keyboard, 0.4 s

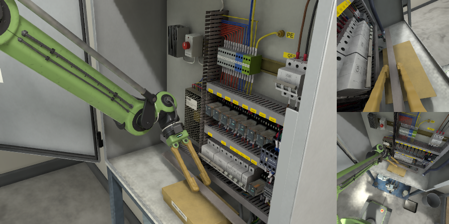R 93 574 776, 44 69 -57, -86 15 -49, 23. Camera 651, 0 41 91, 100 0 0

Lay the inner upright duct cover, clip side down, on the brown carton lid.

> d3 f6 s1 x23
